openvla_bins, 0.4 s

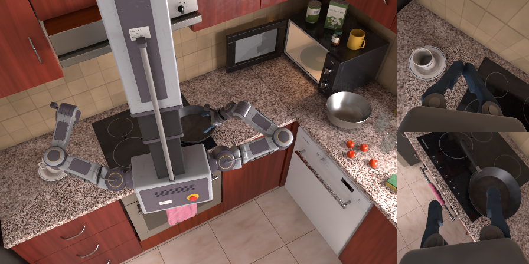R 30 -46 1703, -70 30 65, -6 -93 36, 72. L -654 -65 1723, -52 5 85, 68 -58 45, 0. Base. Camera 1536, -6 -64 -77

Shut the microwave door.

128 128 128 128 128 128 255 128 128 128 128 128 128 0 143 48 98
